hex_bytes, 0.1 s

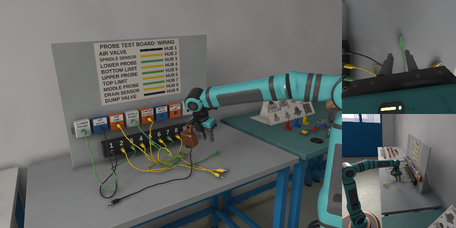R 152 481 1118, 26 92 28, 72 1 -69, 33. Base. Camera 582, -2 30 95, 100 5 0

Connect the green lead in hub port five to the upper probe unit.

7FF80A8097F9806817B3F800800800
